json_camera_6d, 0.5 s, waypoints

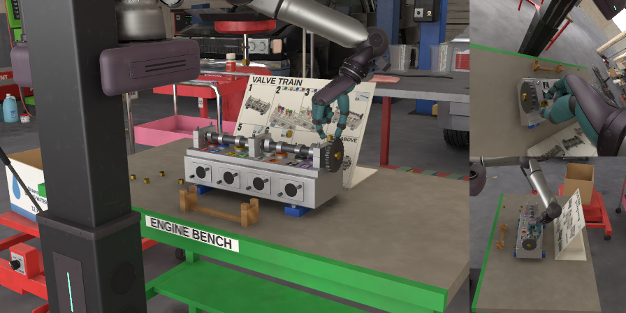R 231 -57 1358, 3 96 27, -96 10 -26, 12, tips 15 28 124, 15 67 125, 6 44 74, -10 40 66, -22 39 60. Base. Camera 499, -3 -96 -27
{"arm": {"position": [0.231, -0.057, 1.358], "rotation": [0.281, 0.254, -0.926, -0.959, 0.104, -0.262], "gripper": 0.012, "thumb": [0.015, 0.028, 0.124], "index": [0.015, 0.067, 0.125], "middle": [0.006, 0.044, 0.074], "ring": [-0.010, 0.040, 0.066], "little": [-0.022, 0.039, 0.060]}, "base": [0.000, 0.000, 0.000]}

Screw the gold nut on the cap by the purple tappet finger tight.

{"arm": {"position": [0.231, -0.055, 1.361], "rotation": [0.999, -0.029, -0.019, -0.010, 0.273, -0.962], "gripper": 0.013, "thumb": [0.015, 0.027, 0.124], "index": [0.015, 0.066, 0.126], "middle": [0.006, 0.043, 0.073], "ring": [-0.010, 0.040, 0.066], "little": [-0.021, 0.039, 0.059]}, "base": [0.000, 0.000, 0.000]}
